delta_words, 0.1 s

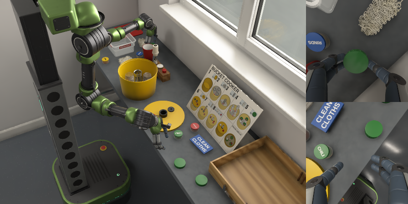R 48 1287 1093, 34 93 -12, -34 1 -94, 66, tips 0 -42 146, 12 41 147, -12 41 147. L -18 1298 2011, 1 100 -2, 54 1 84, 49, tips 0 31 144, 12 -35 146, -12 -34 146. Base. Camera 2152, 0 68 73, 100 1 0

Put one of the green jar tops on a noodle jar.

R right 0 tipaway 0 close 1t500500500i500500500m500500500 L left 46 up 14 near 39 tipnear 1 close 15t500480495i500519496m500519496 B500500500
